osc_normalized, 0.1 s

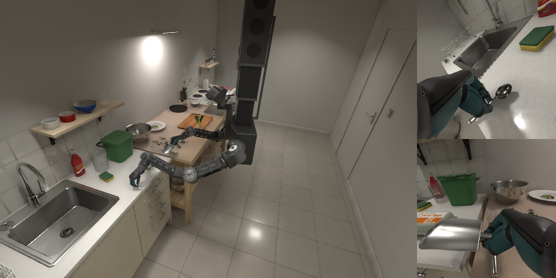R 578 -188 66, 29 55 -79, 91 -42 4, 0, tips 16 46 121, 22 53 126, 6 45 123, -11 53 119. L 733 284 35, 1 1 -100, -64 -77 -1, 2, tips 15 -37 125, 21 -54 126, 4 -54 126, -13 -49 121. Base. Camera 163 1379 1088, 5 -86 -50, -100 -8 4

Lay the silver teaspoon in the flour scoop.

[0.000, 0.000, 0.000, 0.000, 0.000, 0.000, 1.00, 0.000, 0.000, 0.000, 0.000, 0.000, 0.000, 0.000, 0.000, 0.000, 0.000, 0.000, 0.000, -0.003, 0.001, 0.128, 0.000, 0.001, 0.007, 1.00, 0.000, 0.000, 0.000, 0.000, 0.000, 0.000, 0.000, 0.000, 0.000, 0.000, 0.000, 0.000, 0.000, 0.000, 0.000]
